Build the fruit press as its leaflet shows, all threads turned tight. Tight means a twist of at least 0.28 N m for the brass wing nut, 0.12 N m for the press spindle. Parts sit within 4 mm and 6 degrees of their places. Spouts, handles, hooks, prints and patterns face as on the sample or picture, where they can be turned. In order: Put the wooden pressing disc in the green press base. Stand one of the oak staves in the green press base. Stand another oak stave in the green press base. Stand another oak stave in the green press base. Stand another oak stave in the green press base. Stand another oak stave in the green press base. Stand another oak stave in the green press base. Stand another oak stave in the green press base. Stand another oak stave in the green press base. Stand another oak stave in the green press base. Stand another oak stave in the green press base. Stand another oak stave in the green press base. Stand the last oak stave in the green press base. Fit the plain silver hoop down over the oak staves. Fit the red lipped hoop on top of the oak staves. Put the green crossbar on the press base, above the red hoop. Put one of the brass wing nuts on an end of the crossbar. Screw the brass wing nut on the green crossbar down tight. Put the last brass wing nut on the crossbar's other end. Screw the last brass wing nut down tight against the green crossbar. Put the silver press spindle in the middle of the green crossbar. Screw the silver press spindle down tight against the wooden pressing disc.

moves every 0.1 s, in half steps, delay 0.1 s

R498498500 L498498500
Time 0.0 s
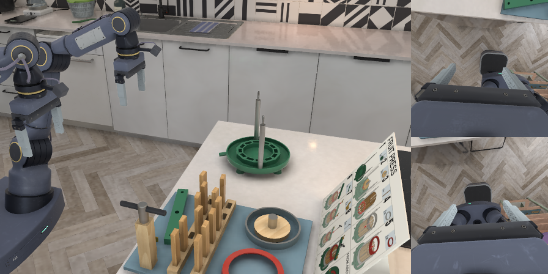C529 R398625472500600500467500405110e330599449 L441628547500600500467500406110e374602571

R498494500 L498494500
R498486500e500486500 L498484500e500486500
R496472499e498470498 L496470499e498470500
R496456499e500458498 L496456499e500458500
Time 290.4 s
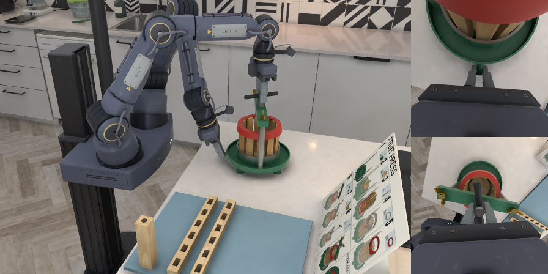C529 R542637559500600500519500402023e464576551 L511690560537593498496499400013e477577611

R497500503500602500500e500502530
R497500503500602500500
R497500503500602500500
R497500503500592500500
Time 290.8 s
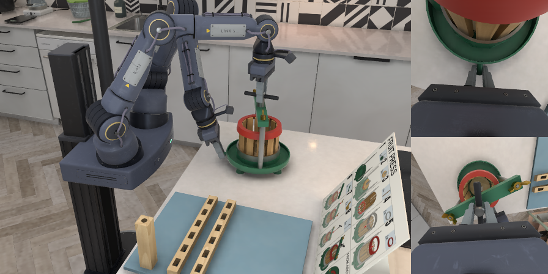C529 R542637559500600500449500414023e463576556 L511690560537593498496500400013e477576611

R497500503500574500500
R497498503500544500500
hold
hold
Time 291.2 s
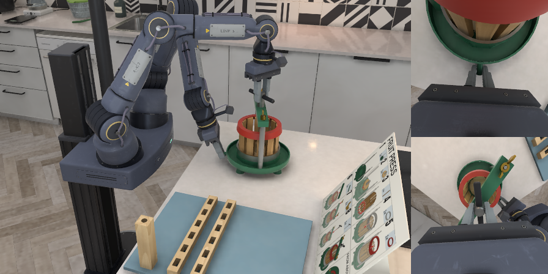C529 R542637559500600500417500444023e463576559 L511690560537593498496500400013e477576611

hold
R497498503500514500500
R497498503500526500500
R497498503500532500500
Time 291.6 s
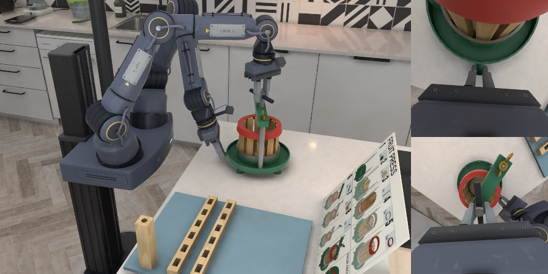C529 R542637559500600500413500450023e463576560 L511690560537593498496500400013e477576611

R497498503500532500500
R497498503500520500500
R497498503500508500500
hold
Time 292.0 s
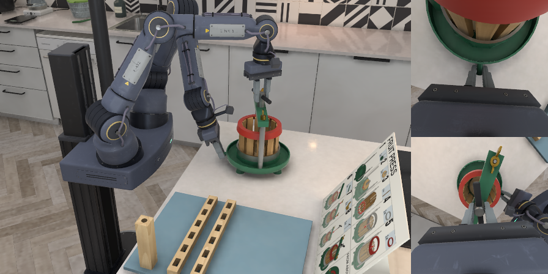C529 R542637559500600500406500465023e463577561 L511690560537593498496500400013e477576611

hold
R497498503500514500500
R497498503500528500500
R499498501500536500500
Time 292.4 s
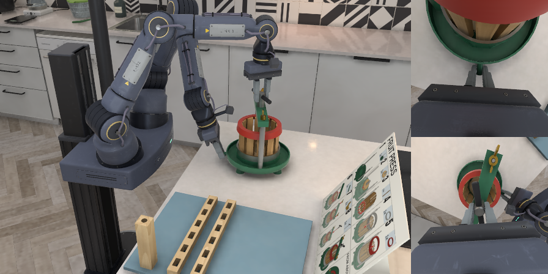C529 R542637559500600500404500471023e463577561 L511690560537593498496500400013e477576611

R497498500500534500500
R497498500500522500500
hold
hold
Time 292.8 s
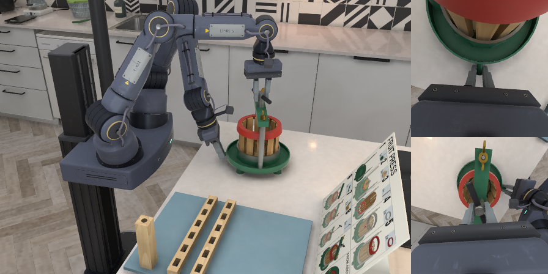C529 R542637560500600500401500488023e463577563 L511690560537593498496500400013e477576611

R497498500499504499522 L499498501500500500522
hold
hold
R497498500500502500500
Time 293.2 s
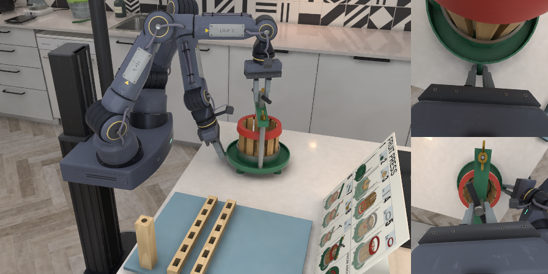C529 R542637560500600500401500489022e463577563 L511690560537593498496500400015e477576611

hold
hold
R499498501
R499486501 L494490500
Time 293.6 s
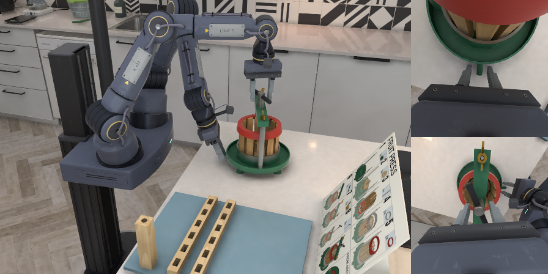C529 R542637559500600500401500490045e463577563 L511690560537593498496500400035e477576611

R497472500 L490476501
R497448500 L481458504
R494430497 L476444506
R479426481e493494490 L481434521
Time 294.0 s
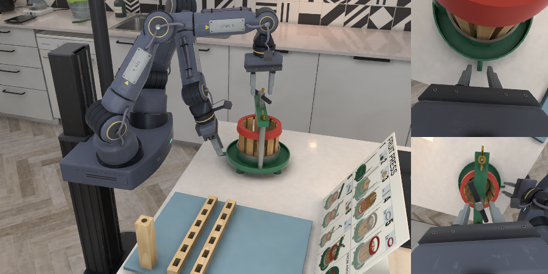C529 R542629559500600500401500490045e463577562 L509685561537593498495499400035e476574614

R460436460 L489432541
R440458441 L501440565
R427476425 L510448581
R429488427 L514458583
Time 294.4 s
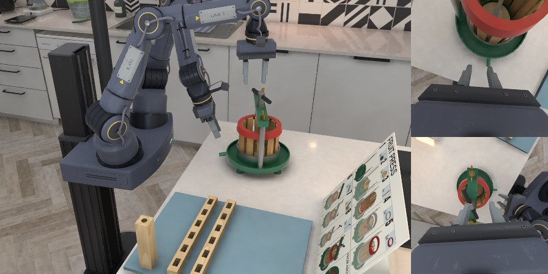C529 R533618550500600500401500490045e457573558 L508672570537593498495499400035e471568628

R436492431 L515464574
R452494449 L510472554
R469496466 L506482536
R485498487 L502492517
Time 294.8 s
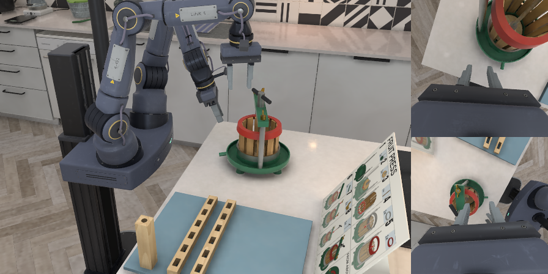C529 R522617537500600500401500490045e445566550 L510665584537593497495499400035e467566644

hold
hold
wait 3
L497498497
hold
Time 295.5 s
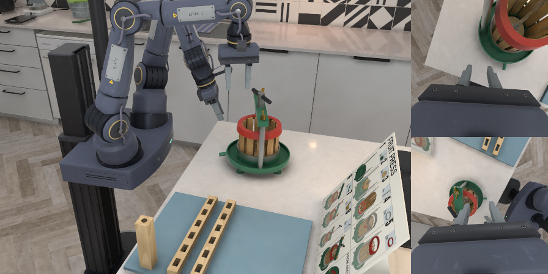C529 R521617536500600500401500490045e444566549 L511664585537593498496500400035e466565646

hold
hold
hold
hold
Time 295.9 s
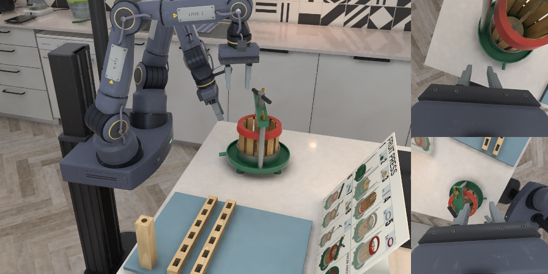C529 R521617536500600500401500490045e444566549 L511664585537593498496500400035e466565646

hold
hold
hold
hold
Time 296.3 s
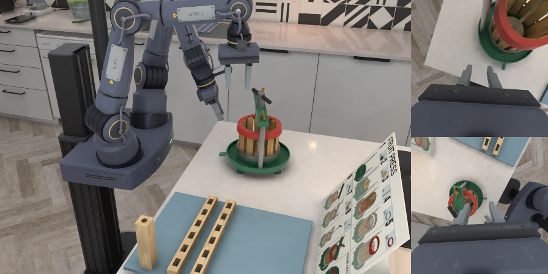C529 R521617536500600500401500490045e444566549 L511664585537593498496500400035e466565646

hold
hold
hold
hold
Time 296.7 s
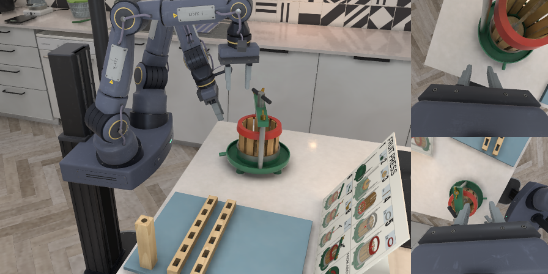C529 R521617536500600500401500490045e444566549 L511664585537593498496500400035e466565646

done
